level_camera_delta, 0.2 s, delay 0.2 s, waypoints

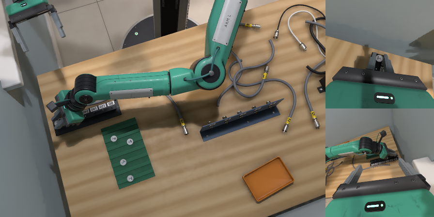R -359 790 456, 35 50 -79, -94 14 -32, 110. L -363 982 254, -64 70 -31, -44 1 90, 21. Camera 1037, 0 96 29, 100 0 0

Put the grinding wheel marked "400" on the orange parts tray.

R500500500500500500500 L507491497500500501495
